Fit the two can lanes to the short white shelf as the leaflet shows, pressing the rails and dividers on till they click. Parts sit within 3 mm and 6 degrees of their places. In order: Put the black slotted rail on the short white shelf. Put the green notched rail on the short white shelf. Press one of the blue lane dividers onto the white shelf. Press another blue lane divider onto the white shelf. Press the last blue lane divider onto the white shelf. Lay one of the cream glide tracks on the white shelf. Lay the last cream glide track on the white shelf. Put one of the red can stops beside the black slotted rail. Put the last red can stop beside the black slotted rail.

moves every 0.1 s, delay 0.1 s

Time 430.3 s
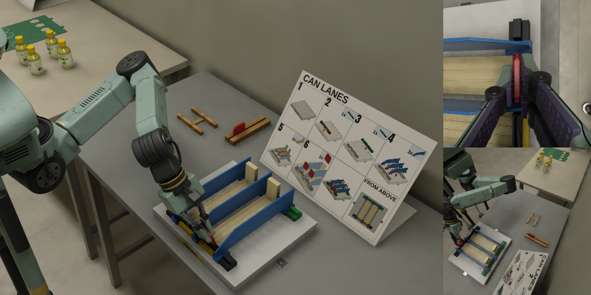C540 R492716429544587480427522436006e445670529

R505503504489500512500
R505504505489500512500
hold
R501501502498500502500
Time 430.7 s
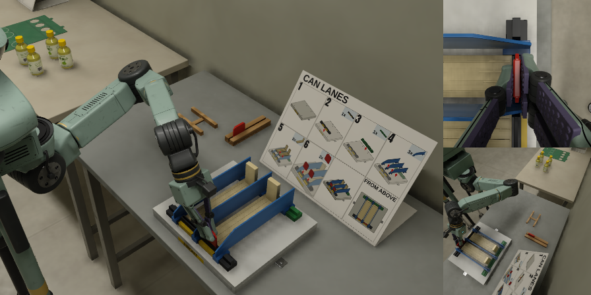C540 R494717430530589467425500434006e444680533

hold
hold
R500502500
R500504500
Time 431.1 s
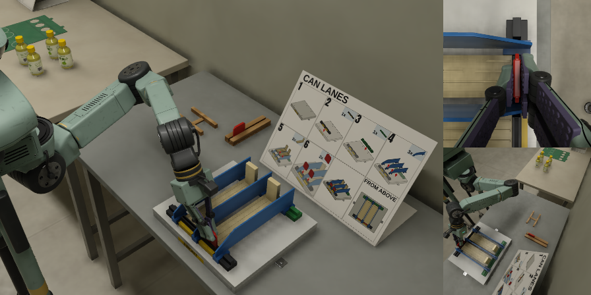C540 R494718430530589466425500434006e444681534

R500504500
R500502500500500501516
hold
hold
